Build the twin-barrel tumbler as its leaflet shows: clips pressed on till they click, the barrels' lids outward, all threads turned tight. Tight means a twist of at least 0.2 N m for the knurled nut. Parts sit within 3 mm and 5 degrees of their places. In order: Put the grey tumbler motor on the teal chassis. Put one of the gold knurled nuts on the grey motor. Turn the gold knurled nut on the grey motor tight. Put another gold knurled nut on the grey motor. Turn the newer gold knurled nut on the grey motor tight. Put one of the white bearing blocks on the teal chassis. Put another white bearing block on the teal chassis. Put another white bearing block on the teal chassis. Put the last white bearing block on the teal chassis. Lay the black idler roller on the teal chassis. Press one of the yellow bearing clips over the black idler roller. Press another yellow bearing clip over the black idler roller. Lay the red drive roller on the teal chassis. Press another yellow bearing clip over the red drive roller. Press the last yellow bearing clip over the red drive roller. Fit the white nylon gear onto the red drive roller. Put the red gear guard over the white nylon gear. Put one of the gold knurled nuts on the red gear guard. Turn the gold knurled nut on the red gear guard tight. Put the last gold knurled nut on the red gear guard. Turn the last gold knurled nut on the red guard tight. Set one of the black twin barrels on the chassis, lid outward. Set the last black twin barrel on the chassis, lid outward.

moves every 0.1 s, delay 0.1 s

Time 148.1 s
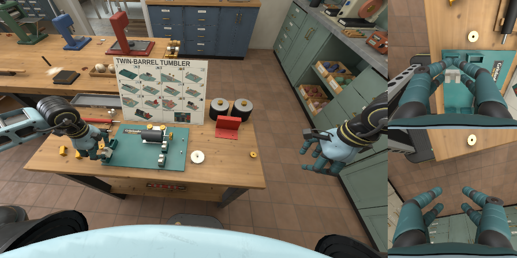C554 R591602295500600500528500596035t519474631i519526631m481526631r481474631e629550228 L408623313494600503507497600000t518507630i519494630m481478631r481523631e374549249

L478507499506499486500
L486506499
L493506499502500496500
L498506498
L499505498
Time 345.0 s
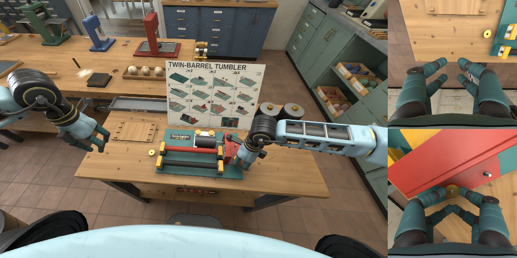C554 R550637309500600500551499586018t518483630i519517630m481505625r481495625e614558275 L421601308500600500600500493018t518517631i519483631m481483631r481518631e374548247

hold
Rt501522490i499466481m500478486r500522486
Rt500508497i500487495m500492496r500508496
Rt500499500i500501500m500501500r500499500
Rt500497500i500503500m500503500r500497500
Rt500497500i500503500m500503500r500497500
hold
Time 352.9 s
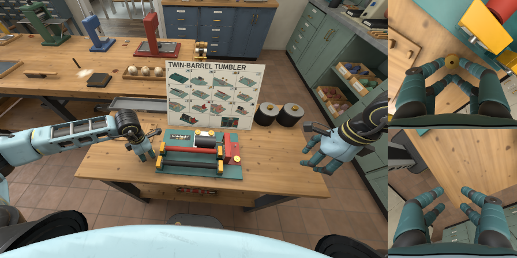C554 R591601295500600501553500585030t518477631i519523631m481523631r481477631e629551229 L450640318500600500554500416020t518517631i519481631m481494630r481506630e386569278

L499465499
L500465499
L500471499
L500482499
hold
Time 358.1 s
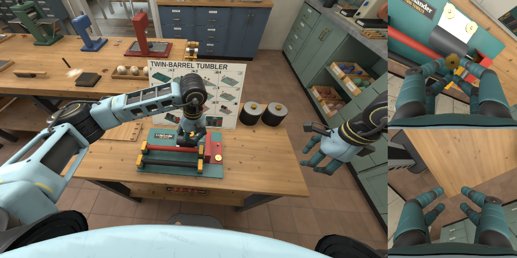C554 R591601295500600501553500585030t518477631i519523631m481523631r481477631e628551228 L501615324499600498587502549020t518518631i519482630m481495630r481506630e429572305

L547500505501460499500
L547501505501460499500
L546503505501460500500
L544507505501461500500
L541511504501462500500
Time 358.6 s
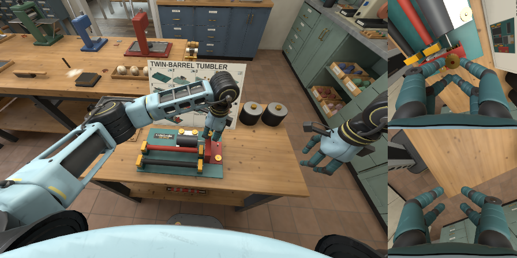C554 R591601295500600500553500585030t518477631i519523631m481523631r481477631e628551228 L522616327499600498545503589020t518518631i519482630m481495630r481506630e449572306

L530516503501471499500
L518517502501481499500
L508513501
hold
hold
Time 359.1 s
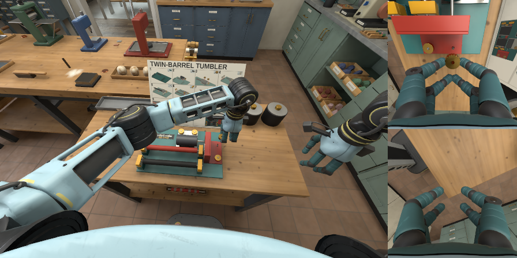C554 R590601295500600501553500585030t518477631i519523631m481523631r481477631e628551229 L534621328499600498508503600020t518518631i519482630m481494630r481506630e462572303

hold
hold
hold
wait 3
L496507498501500500500
L493515498502500500500
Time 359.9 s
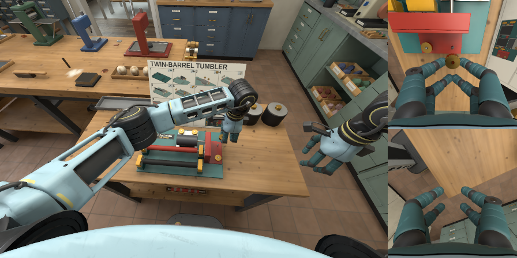C554 R591601295500600501553500585030t518477631i519523631m481523631r481477631e628551228 L534622328500600498508502600020t518518631i519482630m481495630r481506630e462573303

L491522498503500500500
L491522498503500500500
L493518499
L496512499
L499507499
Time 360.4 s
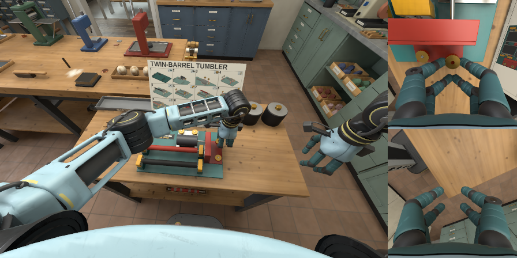C554 R591601295500600501553500585030t518477631i519523631m481523631r481477631e628551228 L532631328499600501508499600020t518518631i519482630m481494630r481506630e459576303

L499504499
L499503499
L499503499
L499503499
L499504499
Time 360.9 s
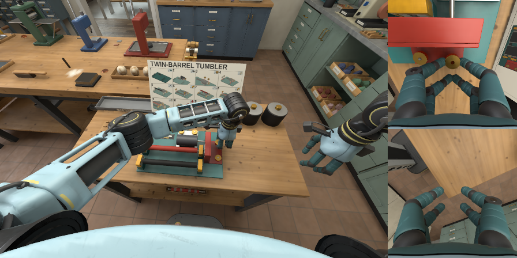C554 R591601295500600501553500585030t518477631i519523631m481523631r481477631e628551228 L531633328499600501508499600020t518518631i519482630m481494630r481506630e459577302

L499508499
L498510498
L498509498
hold
Li500513495
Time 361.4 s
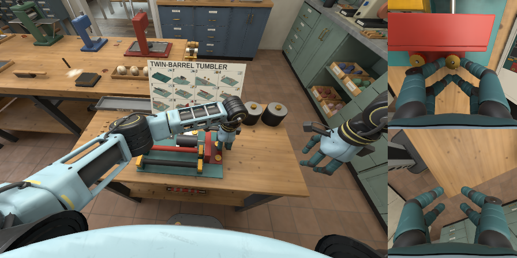C554 R591601295500600501553500585030t518477631i519523631m481523631r481477631e628551228 L531636328499600501508499600020t518518631i519482630m481495630r481506630e459579302

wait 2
Lt500495499i500506498m500506498r500495498
Lt501500500i500500501m500501500r500501500
Lt500502500i500498500m500498500r500502500
Lt500504500i500496500m500496500r500504500
Lt500506500i500493500m500487500r500512500
Lt500505499m500486500r500512500
Lt500500499i500498500r500510500
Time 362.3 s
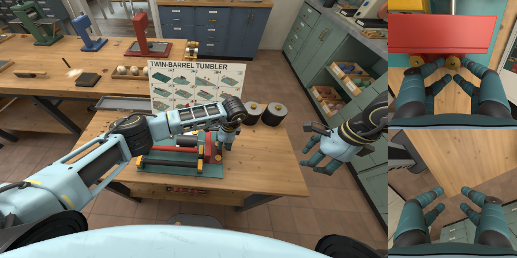C554 R591601295500600501553500585030t518477631i519523631m481523631r481477631e628551229 L531636328499600501508499600028t518523632i519478631m481490631r481511630e459579302

Li500502500r500506500
L504499499t500497500m500497500
L513499499499500499500
L507499503
L486499511
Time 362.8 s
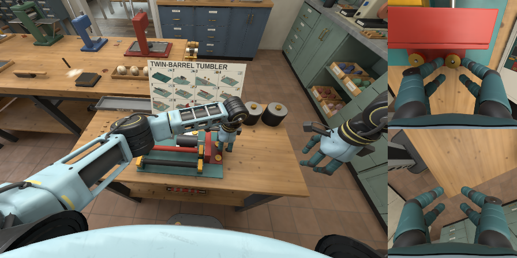C554 R591601295500600501553500585030t518477631i519523631m481523631r481477631e628551228 L533636328500600501508499600029t518522631i519478631m481479631r481522631e461578301

L471499508
L473499494500499500500
L493500483
L521500479
L533500490i500501500
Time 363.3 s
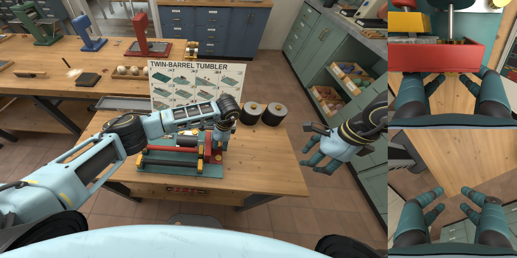C554 R591601295500600500553500585030t518477631i519523631m481523631r481477631e628551228 L528636328500600501507499600029t518522631i519477631m481478631r481522631e455579302

L527499507
L505499516
L476498519
L464499508
L470500491
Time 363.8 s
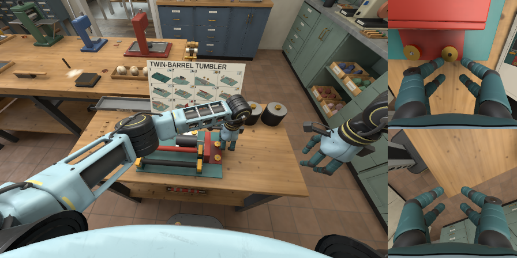C554 R590602295500600501553500585030t518477631i519523631m481523631r481477631e627551229 L533636330499600500507500600029t519522631i519477631m481478631r481522631e461577302

L493500481i500506499
L522500479
L534500490i500501500
L527499507
L504499516
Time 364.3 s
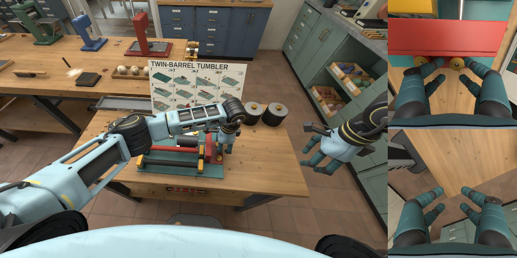C554 R591601295500600500553500585030t518477631i519523631m481523631r481477631e629551228 L533636326500600500507500600032t519527632i519478631m481478631r481522631e461579301

L476499519e483502504
L464500508
L470500491
L493500481i500506499
L522500479
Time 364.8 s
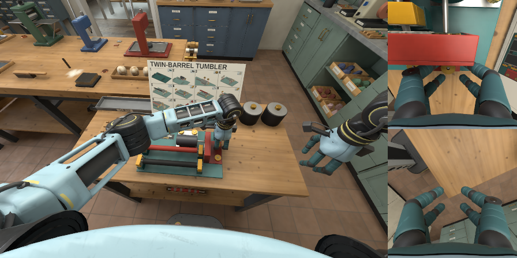C554 R590601295500600501553499585030t518477631i519523631m481523631r481477631e628551229 L528636330500600500507499600031t519522631i519476632m481478631r481522631e456579302

L534500490i500501500
L527499507
L504499516
L476498519
L464499509
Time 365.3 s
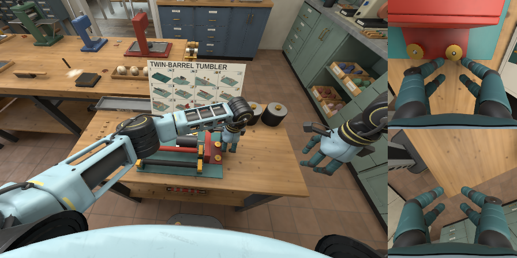C554 R591602295500600501553500585030t518477631i519523631m481523631r481477631e627551228 L535637328499600500507500600028t519523631i519478631m481478631r481522631e463578300

L470500491
L493500481i500506498
L522500479i500503499
L534500490
L528499507
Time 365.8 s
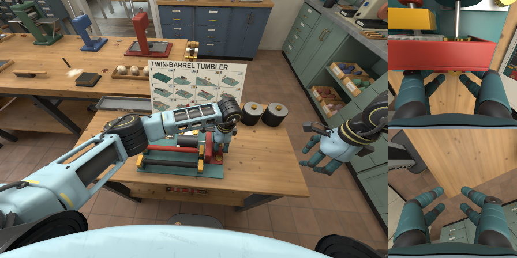C554 R591601295500600500553500585030t518477631i519523631m481523631r481477631e629551228 L530637326500600501507499600028t519523631i519478631m481478631r481522631e457580302

L505499516
L476498519
L463499508
L469500491i500501500
L493500481i500506499
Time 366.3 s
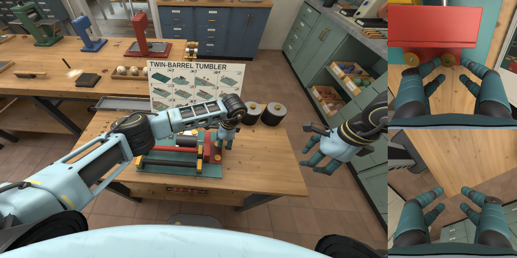C554 R590602295500600501553500585030t518477631i519523631m481523631r481477631e627551229 L530636331500600500507500600033t519522631i519473632m481478631r481522631e458578302

L522500479
L534500490i500501500
L528500507
L505499516
L476498519e484502505
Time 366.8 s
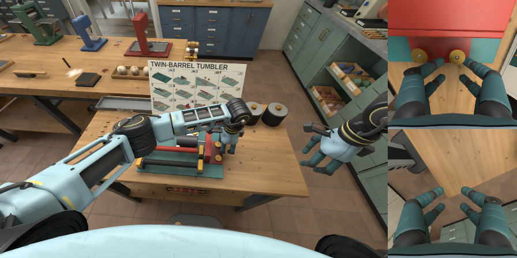C554 R591602295500600500553500585030t518477631i519523631m481523631r481477631e628551228 L535637326499600500507500600030t519524631i519478631m481478631r481522631e463578300

L463499508
L469500491
L493500481i500506499
L522500479i500503499
L534500490
